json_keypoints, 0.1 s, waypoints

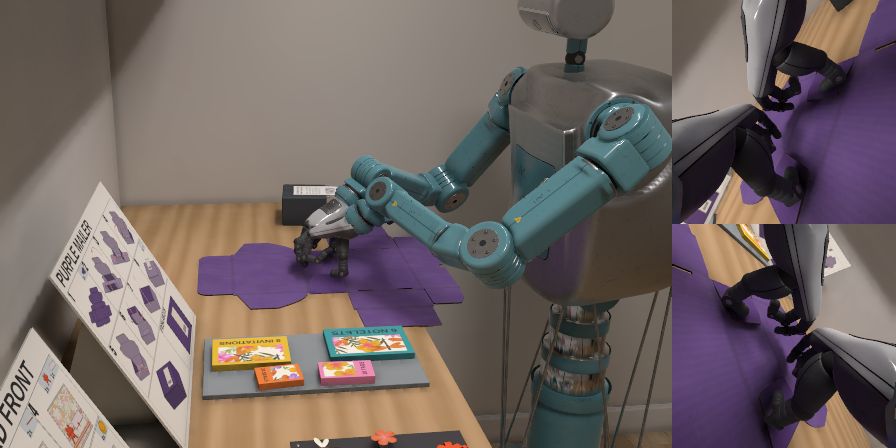R 561 -142 14, 25 -10 -96, 86 49 17, 32, tips 14 15 107, 15 80 110, 6 44 74. L 562 -54 14, 24 9 -97, -85 50 -17, 32, tips 14 -15 107, 15 -80 109, 6 -44 74. Base. Camera 763 1418 627, -15 -93 -32, -99 15 2
{"right": {"points": [531.7, -130.0, 129.3, 539.1, -154.3, 9.2, 583.3, -129.2, 17.9], "thumb": [13.9, 15.2, 107.3], "index": [15.3, 80.0, 109.8], "middle": [6.0, 43.6, 74.5]}, "left": {"points": [532.7, -64.6, 129.8, 539.8, -40.6, 9.5, 584.1, -66.9, 18.3], "thumb": [14.0, -14.5, 107.5], "index": [15.5, -80.1, 109.5], "middle": [6.2, -43.5, 74.4]}, "base": [0.0, 0.0, 0.000]}

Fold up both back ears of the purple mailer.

{"right": {"points": [530.9, -157.0, 152.5, 538.6, -162.6, 30.1, 581.7, -136.5, 42.6], "thumb": [16.1, 13.4, 109.4], "index": [14.9, 80.0, 110.3], "middle": [5.2, 43.6, 74.1]}, "left": {"points": [534.1, -38.4, 152.5, 541.0, -33.0, 30.1, 583.7, -60.1, 42.3], "thumb": [16.3, -13.7, 109.2], "index": [15.7, -80.2, 109.1], "middle": [6.2, -43.6, 74.5]}, "base": [-0.4, 0.5, 0.000]}
